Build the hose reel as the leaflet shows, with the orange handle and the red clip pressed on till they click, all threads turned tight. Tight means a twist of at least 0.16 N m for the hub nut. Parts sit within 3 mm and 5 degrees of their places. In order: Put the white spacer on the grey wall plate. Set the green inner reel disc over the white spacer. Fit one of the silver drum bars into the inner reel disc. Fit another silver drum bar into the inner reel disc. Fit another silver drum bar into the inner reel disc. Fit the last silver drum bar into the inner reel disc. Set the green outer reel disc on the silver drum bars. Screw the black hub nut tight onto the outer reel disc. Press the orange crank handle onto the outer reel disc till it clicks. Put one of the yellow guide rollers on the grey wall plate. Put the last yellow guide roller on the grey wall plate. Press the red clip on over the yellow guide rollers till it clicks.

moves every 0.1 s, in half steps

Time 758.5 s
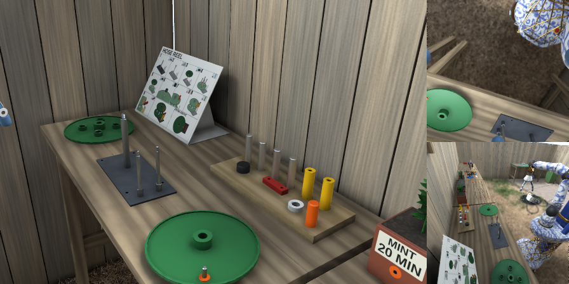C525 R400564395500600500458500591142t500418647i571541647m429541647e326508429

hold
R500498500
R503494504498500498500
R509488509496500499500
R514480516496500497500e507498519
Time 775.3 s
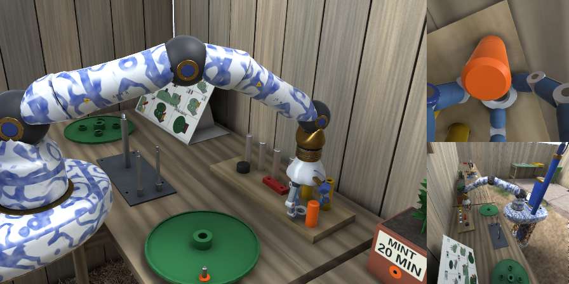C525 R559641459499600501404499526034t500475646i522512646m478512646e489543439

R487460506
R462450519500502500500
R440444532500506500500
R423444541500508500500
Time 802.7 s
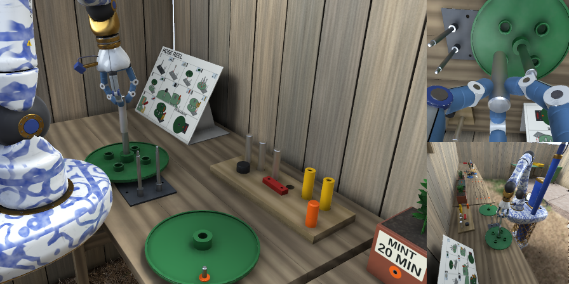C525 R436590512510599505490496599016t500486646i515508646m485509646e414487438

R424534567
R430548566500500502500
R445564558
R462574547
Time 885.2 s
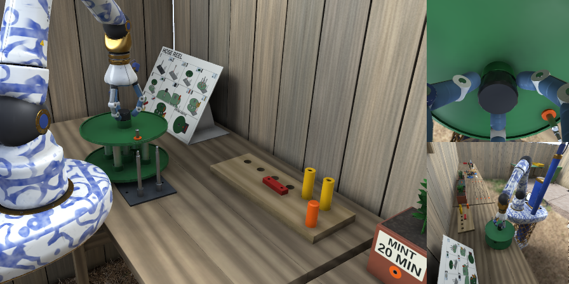C525 R436604525499600499569500428042t500471647i525515647m475515647e417494462

Rt500505500i496497500m505497500
R500500500t500505500i496497500m501499500
R500502500500500500500t500500499i495497500
Rt500504498i495497498m507496497
R500500498500502500500t500510496i488493494m516491493
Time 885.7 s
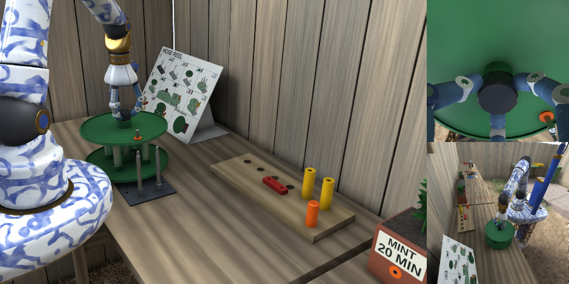C525 R436604525499600499570500428037t500474646i522513647m476514647e417494462

R500500500500516500500t500516494i483490491m521488490
R500500500500532500500t500513496i486492494m517491493
R500500500500538500500t500512496i485493494m515490493
R502500500500540500500t500513495i482494492m515487492
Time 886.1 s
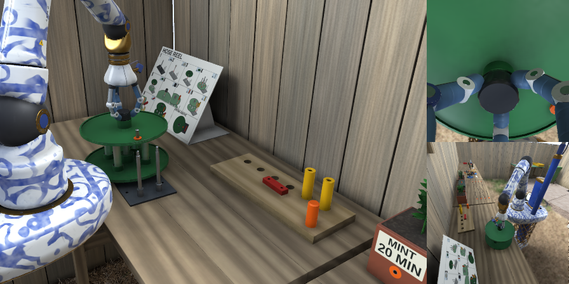C525 R436604525499600500552500414035t500475646i524509646m480517646e416494462

R502500500500538500500t500515494i478495491m515483491
R502498500500532500500t500517493i475496489m516480489
R502498500500518500500i475498490m515478490
Ri476500490m515476489
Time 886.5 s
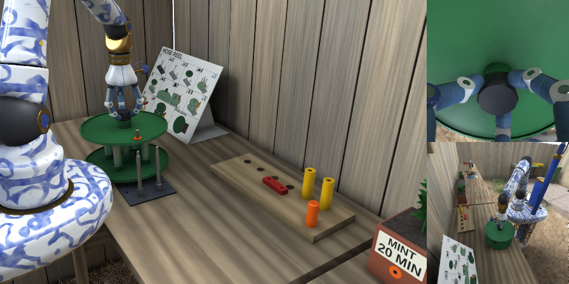C525 R436604525499600500536500407035t500475646i523506646m481519646e415494462

Ri476501491m514475489
Ri476502491m514474489
R500498498500504500500i475503491m513473489
hold
Rt500509497i487500496m508486495
Rt500501500i501500500m501500500
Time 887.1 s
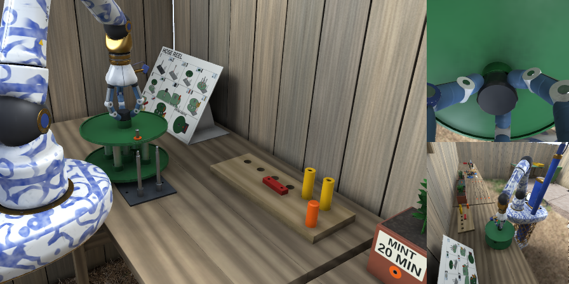C525 R436604525499600500536500407035t500475647i523506646m480519647e416494462

R498498500t500499500m499501500
Rt500499500i501501500m498500500
Rt500498500i501502500m498500500
Rt500497500i501502500m497500500
Rt500493500i505507500m493500500
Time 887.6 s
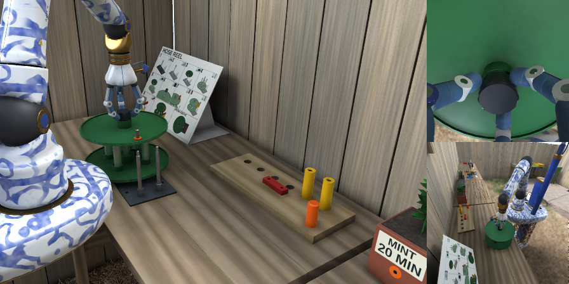C525 R436604525499600500535500406041t500472647i526507646m479520647e415494462

Ri504508500m493499500
Ri503507500m495498499
Ri500504500
Rm499498500
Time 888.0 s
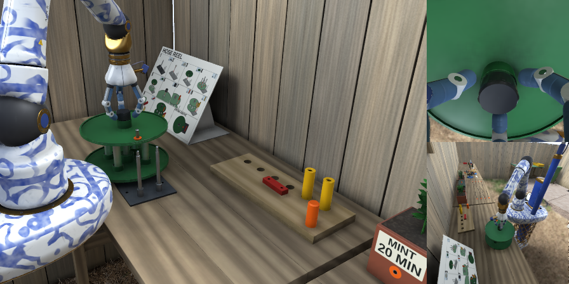C525 R436604525499600500535500406052t500466647i529516646m472518646e415494462

hold
Ri500501500
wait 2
R502480498
R505464495
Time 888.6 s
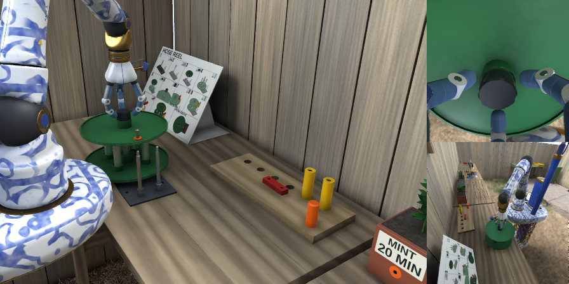C525 R436601525499600500535500406052t500466647i529517646m471517647e415493461

R532462482500498500500m499500500
R560466466t500504500i498499500m502498500
R578478453t500504499i497498499m503498499
R588490448500498500500t500509497i490494497m510494497
